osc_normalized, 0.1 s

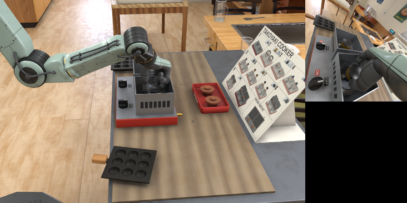R 604 -194 119, 0 0 -100, 89 45 0, 48, tips 19 22 149, 32 89 150, 8 89 150, -14 52 68. Camera 95 -1100 719, 41 74 -53, 87 -49 0

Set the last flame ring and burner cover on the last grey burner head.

[-0.002, 0.001, -0.009, 0.000, 0.000, 0.000, 0.42, -0.003, -0.022, 0.010, 0.004, 0.014, 0.009, 0.001, 0.013, 0.006, 0.000, 0.000, 0.000]
